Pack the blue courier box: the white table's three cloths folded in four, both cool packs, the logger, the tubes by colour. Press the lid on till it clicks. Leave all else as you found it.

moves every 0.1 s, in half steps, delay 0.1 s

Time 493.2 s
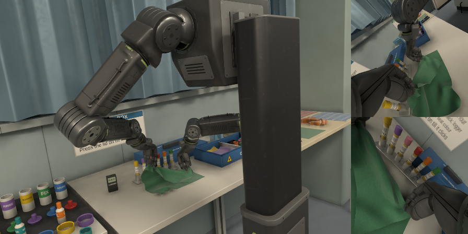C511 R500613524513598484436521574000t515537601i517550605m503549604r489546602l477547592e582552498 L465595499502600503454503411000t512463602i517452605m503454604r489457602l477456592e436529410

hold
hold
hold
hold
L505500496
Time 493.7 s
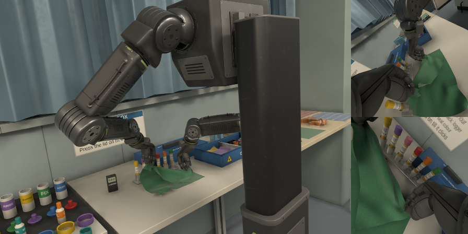C511 R500613524513598484436521574000t515537601i517550605m503549604r489546602l477547592e582552498 L464594500502600503455503411000t512463602i517452605m503454604r489457602l477456592e435529410

L510502493
L517504487
L523508480
L528512477
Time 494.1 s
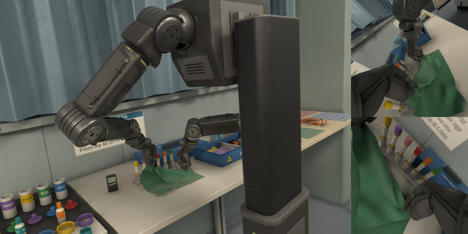C511 R500613524513598484436521574000t515537601i517550605m503549604r489546602l477547592e582552498 L466595499502600503455503411000t512463602i517452605m503454604r489457602l477456592e436530409

L530514476
L532518476
L532520476
L531522478
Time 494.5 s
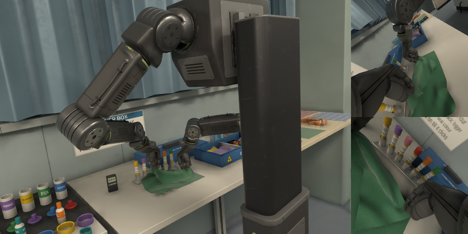C511 R500613524513598484436521574000t515537601i517550605m503549604r489546602l477547592e582552498 L470598495501600503455503411000t512463602i517452605m503454604r489457602l477456592e438531407

L530524481
L530528482
L528530483
L526532484
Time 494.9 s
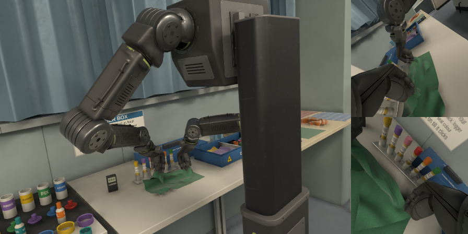C511 R500613524513598484436521574000t515537601i517550605m503549604r489546602l477547592e582552498 L474602492501600503455503411000t512463602i517452605m503454604r489457602l477456592e441533405

L525532486
L521534487
L519532488
L516526491
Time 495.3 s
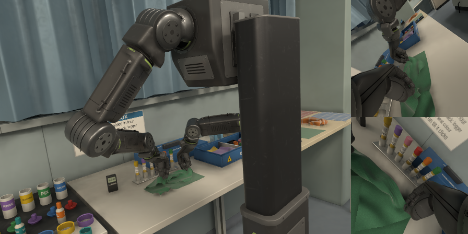C511 R500613524513598484436521574000t515537601i517550605m503549604r489546602l477547592e582552498 L478607490502600503455503411000t512463602i517452605m503454604r489457602l477456592e444536404

L512520492
L509512495
hold
hold
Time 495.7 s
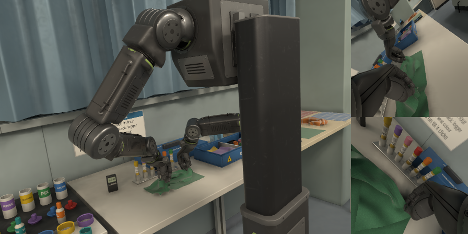C511 R500613524513598484436521574000t515537601i517550605m503549604r489546602l477547592e582552498 L479610489502600503454503411000t512463602i517452605m503454604r489457602l477456592e445537404

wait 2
L500498500
L498494501
L495490504
L495486504
L493486504
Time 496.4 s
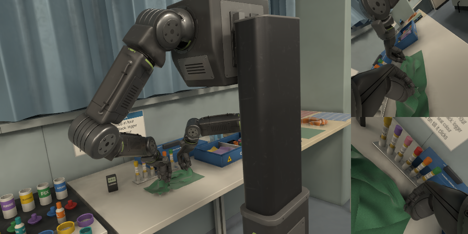C511 R500613524513598484436521574000t515537601i517550605m503549604r489546602l477547592e582552498 L479609490501600503454503411000t512463602i517452605m503454604r489457602l477456592e445536404

L495486504
L495486504
L495486506
L494486506
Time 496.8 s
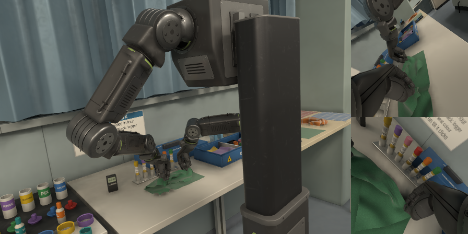C511 R500613524513598484436521574000t515537601i517550605m503549604r489546602l477547592e582552498 L478607490502600503454503411000t512463602i517452605m503454604r489457602l477456592e444535405

L492486507
L492486507
L494488506
L493488504
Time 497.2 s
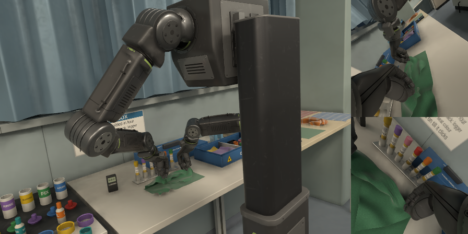C511 R500613524513598484436521574000t515537601i517550605m503549604r489546602l477547592e582552498 L476605492502600503454503411000t512463602i517452605m503454604r489457602l477456592e442535405

L493488504
L491488505
L492488507
L492488507
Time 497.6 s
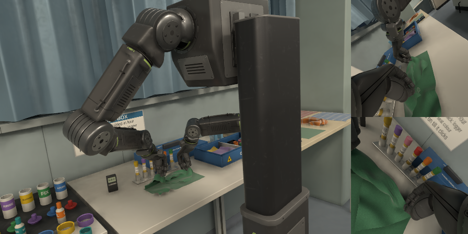C511 R500613524513598484436521574000t515537601i517550605m503549604r489546602l477547592e582552498 L475604492501600503454503411000t512463602i517452605m503454604r489457602l477456592e441534406

L492490507
L492490507
L492490507
L492490509
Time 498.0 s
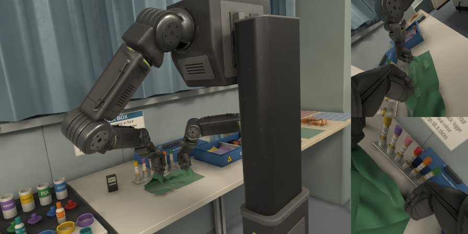C511 R500613524513598484436521574000t515537601i517550605m503549604r489546602l477547592e582552498 L473602494502600503454503411000t512463602i517452605m503454604r489457602l477456592e440533406

L490490509
L490492509
L490492509
L490492507
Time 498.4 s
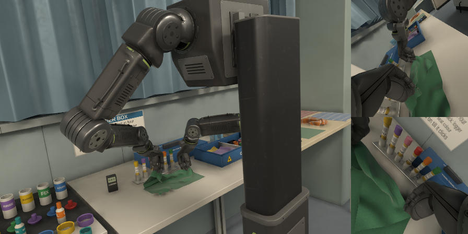C511 R500613524513598484436521574000t515537601i517550605m503549604r489546602l477547592e582552498 L471601495502600503455503411000t512463602i517452605m503454604r489457602l477456592e439532407

L490492507
L490492507
L492492509
L490494509
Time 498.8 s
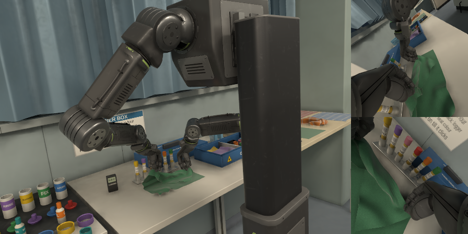C511 R500613524513598484436521574000t515537601i517550605m503549604r489546602l477547592e582552498 L469600496502600503454503411000t512463602i517452605m503454604r489457602l477456592e438532408

L490494509
L490494509
L490494509
L490494509
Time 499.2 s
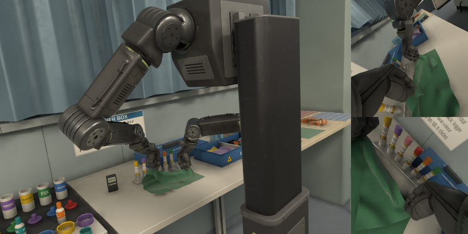C511 R500613524513598484436521574000t515537601i517550605m503549604r489546602l477547592e582552498 L468599498502600503455503411000t512463602i517452605m503454604r489457602l477456592e438531410

L490494507
L490496509
L490496509
L490496509
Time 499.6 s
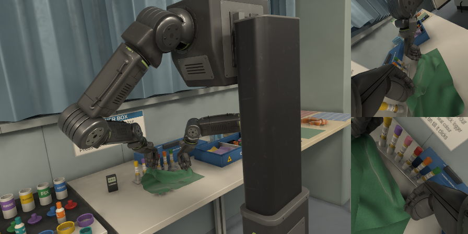C511 R500613524513598484436521574000t515537601i517550605m503549604r489546602l477547592e582552498 L466598500502600503455503411000t512463602i517452605m503454604r489457602l477456592e437531411

L490498509
L490498509
L490500509
L490502509
